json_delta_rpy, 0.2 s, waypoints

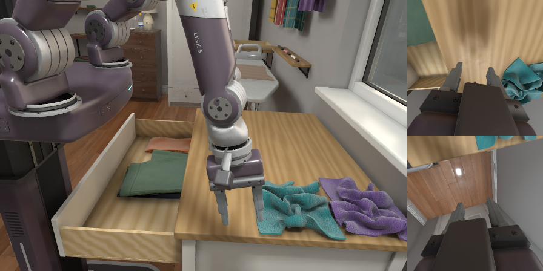R 458 -285 315, 21 -5 -98, 98 0 21, 54. L 428 77 264, 0 0 -100, 96 -28 0, 58. Base. Camera 391 -710 680, -3 90 -43, 100 5 3

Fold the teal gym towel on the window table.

{"right": {"position": {"x": -0.2, "y": 0.4, "z": -0.2}, "rotation": {"roll": -0.2, "pitch": -0.6, "yaw": 0.0}}, "left": {"position": {"x": 20.2, "y": -4.1, "z": -5.0}, "rotation": {"roll": 0.0, "pitch": -0.3, "yaw": -18.0}}, "base": {"forward": 0.2, "left": -0.2, "turn_left": 0.0}}
